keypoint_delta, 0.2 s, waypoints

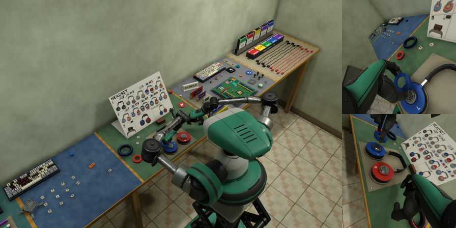R 157 1366 1303, 0 100 0, -100 0 8, 28, tips 16 17 107, 16 77 108, 7 44 74, -10 40 66, -21 39 60. L -41 1343 1133, -2 100 1, 89 1 46, 51, tips 15 -13 124, 24 -79 125, 6 -79 125, -10 -43 56, -22 -42 51. Base. Camera 1426, 0 70 72, 100 0 0

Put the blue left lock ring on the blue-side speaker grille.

R505500504504501503494501499t500500500i500500500m500500500r500500500l500500500 L529496497481501501520501495t501487499i499507499m500506499r500500500l500500500 B500500500
